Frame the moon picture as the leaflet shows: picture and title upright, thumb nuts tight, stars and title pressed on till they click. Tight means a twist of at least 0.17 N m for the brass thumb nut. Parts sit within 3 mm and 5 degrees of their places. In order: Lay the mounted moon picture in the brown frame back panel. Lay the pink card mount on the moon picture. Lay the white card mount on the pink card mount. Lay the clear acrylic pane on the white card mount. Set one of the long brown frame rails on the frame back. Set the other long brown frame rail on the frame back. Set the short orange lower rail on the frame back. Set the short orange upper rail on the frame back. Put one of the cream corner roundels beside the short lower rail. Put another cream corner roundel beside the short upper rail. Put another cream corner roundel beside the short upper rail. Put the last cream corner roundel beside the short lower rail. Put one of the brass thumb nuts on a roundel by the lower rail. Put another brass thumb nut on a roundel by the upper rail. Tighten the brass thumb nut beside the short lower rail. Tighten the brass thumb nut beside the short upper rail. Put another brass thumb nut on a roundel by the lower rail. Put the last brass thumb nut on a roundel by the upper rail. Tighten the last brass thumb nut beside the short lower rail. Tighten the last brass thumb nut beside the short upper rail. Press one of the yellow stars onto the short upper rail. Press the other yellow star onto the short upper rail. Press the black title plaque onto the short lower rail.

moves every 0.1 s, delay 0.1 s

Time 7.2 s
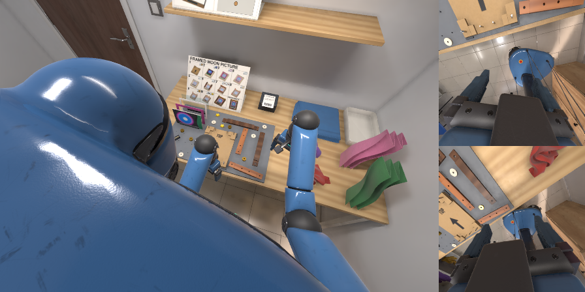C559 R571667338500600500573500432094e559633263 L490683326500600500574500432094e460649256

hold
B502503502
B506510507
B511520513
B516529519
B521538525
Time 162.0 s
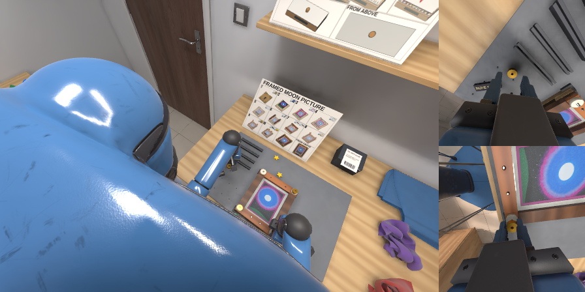C559 R558698264500600500555500583023e546650186 L514703345500600500600500493042e470653279

hold
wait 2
R500500501
R500501501
R500503501
R500505500
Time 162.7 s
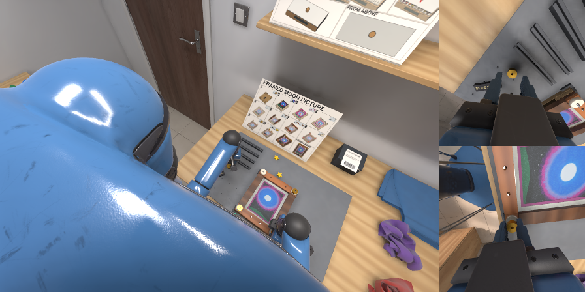C559 R558698264500600500555501584023e546650186 L514703345500600500600500493042e470653279

R500505500
R500504500
R500503500
hold
R500501500500500499500
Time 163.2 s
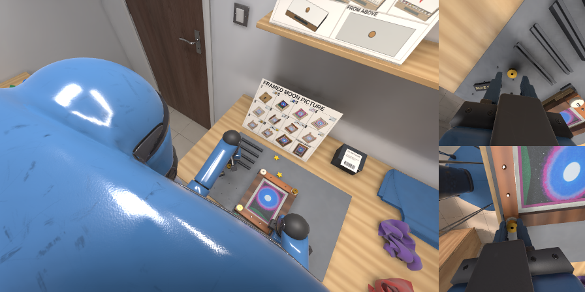C559 R558701264500600500555500584023e547650186 L514703345500600500600500493042e470653279

hold
hold
L500505499500498500500
L500511499500497500500
L501515499500497500500
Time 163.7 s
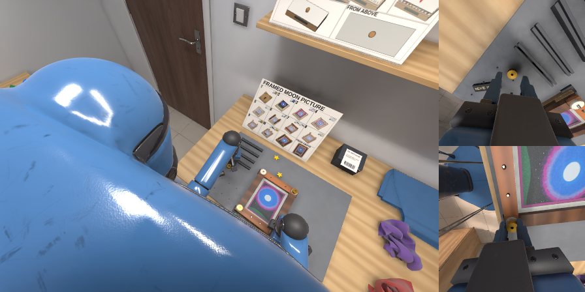C559 R558701264500600500555500583023e547650186 L514705345500600500600500495042e470653279

L501516499500498500500
L500514499
L500510500
L500505500
hold
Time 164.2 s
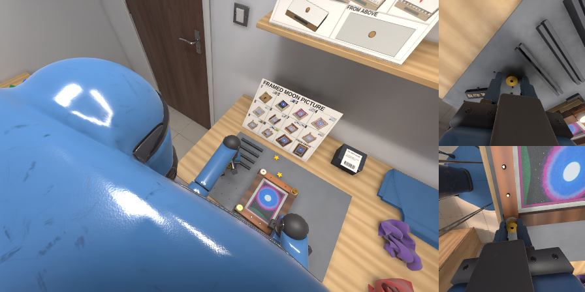C559 R558701264501600500555500583023e547650186 L515712345500600500600500497042e470653279

hold
hold
L500500500500499500476
hold
hold
hold
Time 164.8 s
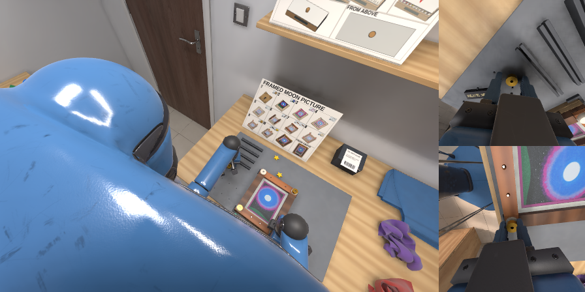C559 R558701264501600500555500584023e547650186 L515712345500600500600500498036e470653278

hold
hold
L500495500
L501486500500499500493
L511479498500492500504
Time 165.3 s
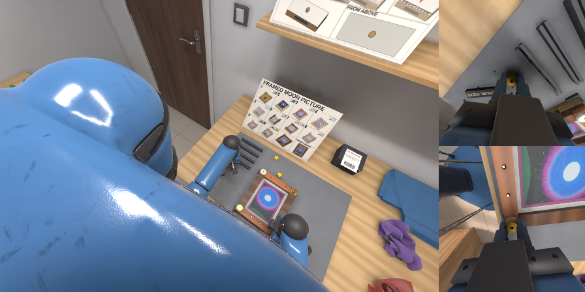C559 R558701264501600500555500583023e547650186 L515711345500600500600500498024e470653278

L526475493500480500500
L539477489499470500500
L546482488499464500500
L549487487499461500500
L550490486500460499500
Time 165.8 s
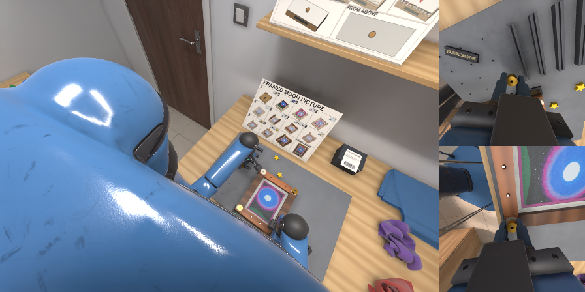C559 R558701264501600500555500583023e547650186 L533699340499600500589501546024e475653284

L548491486500461499500
L546491487500463499500
L537496490500470499500
L523504494500482500500
L510508498499491500500
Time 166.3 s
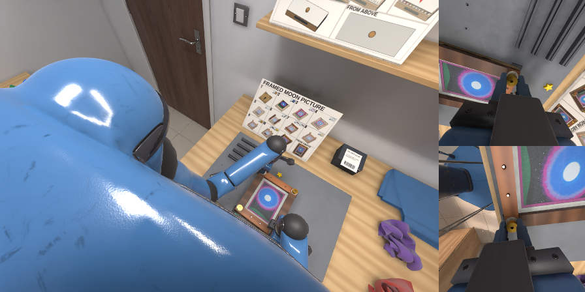C559 R558701264500600500555500583023e546650186 L555696333500600500544500590024e488650291

hold
L500501500
hold
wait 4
L501500500
hold
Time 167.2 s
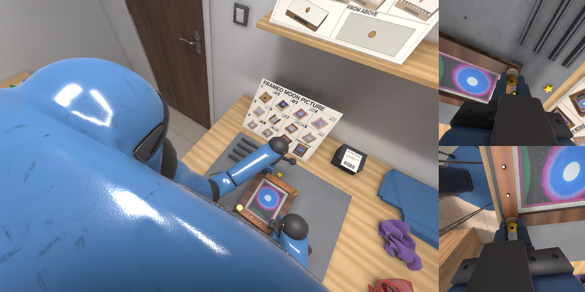C559 R558701264501600500555500583023e547650186 L557698333500600499539501592024e490650292

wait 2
L500501500
L500502500501500500500
L500503500
L500504500
L500505501
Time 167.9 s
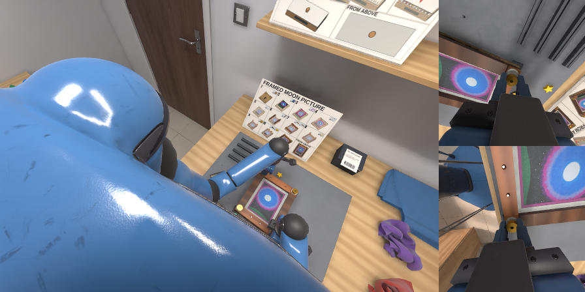C559 R558701264501600500555500583023e547650186 L557699333500600500539500592024e490650291

L500505500
L500505500500500499500
hold
hold
R500501500500512501500 L500501500500513500500
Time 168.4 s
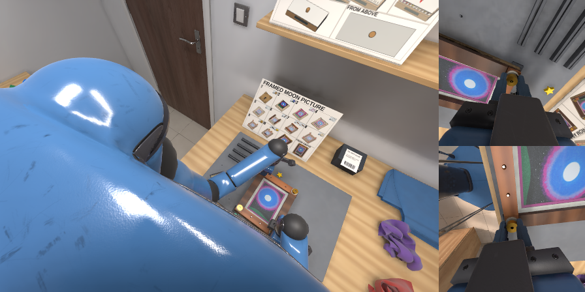C559 R558701264501600500555500584023e547650186 L557701333500600500539500592024e489650291

R500501500500525501500 L500501500500527500500
R500501500500538500500 L500501500500540500500
R500501500500548500500 L500501500500550500500
R500501500500552500500 L500501500500555500500
R500501500500553500500 L500501500500556500500
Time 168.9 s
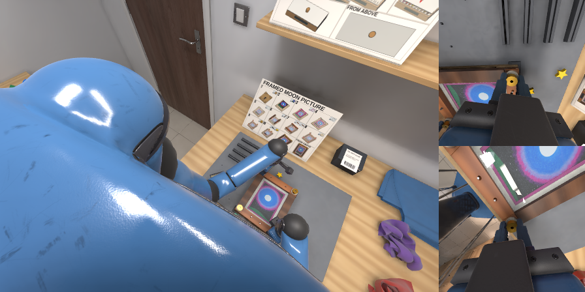C559 R558701264500600500590500544023e547650186 L557701333500600500583500556024e489650291

R500501500500553500500 L500501500500556500500
R500501501500553500500 L500501500500556500500
R499501501500553500500 L500501500500556500500
R499501501501552500500 L500501500500555500500
R500501501501552500500 L500501500500555500500
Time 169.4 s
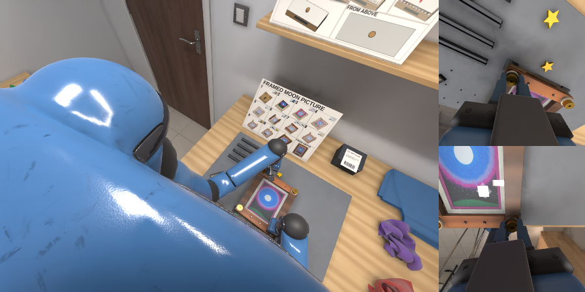C559 R558701264500600500586499448023e547650186 L557701333500600500590500456024e489650291

R500501501500553501500 L500501500500556500500
R500501501500553501500 L500501500500556500500
R500501501501553500500 L500501500500556500500
R500500501501553500500 L500501500500556500500
R500500501500553500500 L500501500500556500500
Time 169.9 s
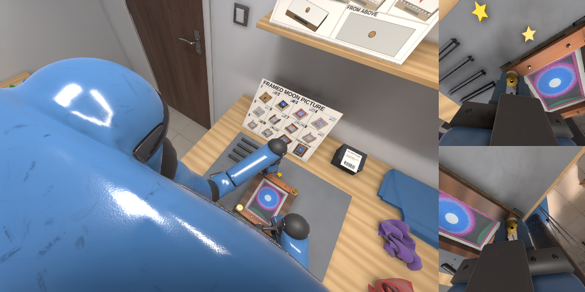C559 R558701264500600500504500400023e546650186 L557701333500600500508500400024e489650291

R500500501500553500500 L500501501500556500500
R500500501501552500500 L500501501500556500500
R500500501501552500500 L500501501500555500500
R500500501500551500500 L500500501500555500500
R500500501500544500500 L500500500500556500500
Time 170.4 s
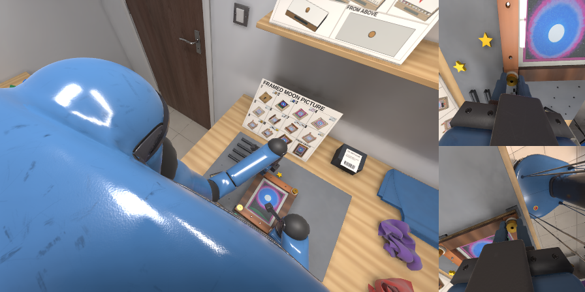C559 R558701264500600500418500443023e546650186 L557701333500600500418500443024e490650292

R500500501500533500500 L501500500500556500500
R500500501500518500500 L501500500500555499500
R500500501500506500500 L501500500500553499500
L500500500500546500500
L500500500500535500500
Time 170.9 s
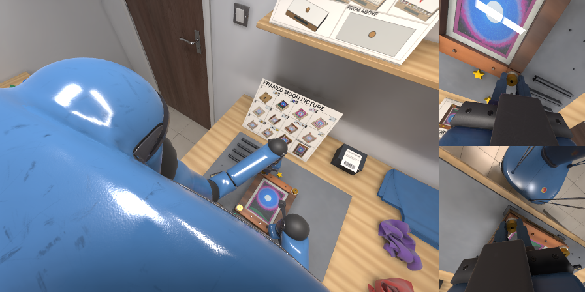C559 R558701264500600500400500490023e546650186 L557701333500600500410500543024e490650292

L500500500500519500500
L500500500500506500500
hold
hold
R500500501500500500515 L500500500500500500514
R500500501500500500511 L500500500500500500509
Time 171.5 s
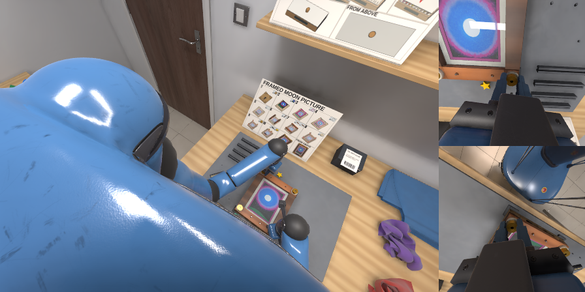C559 R558701264500600500400500490023e546650186 L557701333500600500429500570024e490650291

hold
hold
hold
hold
R500500500500492500500 L500500500500494500500
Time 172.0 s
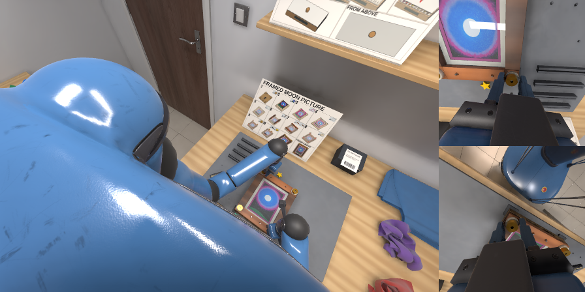C559 R558701264500600500400500491034e546650186 L557701333500600500429500570033e489650291

R500500500501481500500 L500500500500482500500
R500500500501468500500 L500500500500467500500
R500500500500455499500 L500500500500455500500
R500500500500449499500 L500500500500449500500
R500500500500447500500 L499500500500447500500
